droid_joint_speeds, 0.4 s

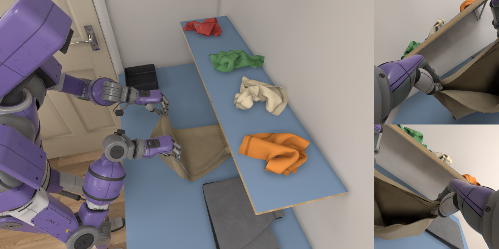R joints 35 14 -31 135 -13 -83 30, 481 -73 977, 44 3 -90, 90 5 44, 0, tips 15 37 125, 22 49 125, 5 52 127, -12 47 122. L joints 39 36 -32 138 -2 -79 46, 480 135 977, 44 -2 -90, -90 4 -44, 0, tips 16 -36 124, 21 -48 125, 5 -48 126, -13 -47 121. Torso joints 452. Base. Camera 440 -557 1700, 12 64 -76, 98 -22 -3

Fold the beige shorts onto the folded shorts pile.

[0.44, -0.08, 0.10, -0.02, 0.20, -0.20, -0.12, 1.00, 0.000, 0.000, 0.000, 0.000, 0.000, 0.000, 0.000, 0.000, 0.000, 0.000, 0.000, 0.000, 0.45, -0.05, 0.09, -0.02, 0.29, -0.17, -0.13, 1.00, 0.000, 0.000, 0.000, 0.000, 0.000, 0.000, 0.000, 0.000, 0.000, 0.000, 0.000, 0.000, 0.001, 0.000, 0.000, 0.000]
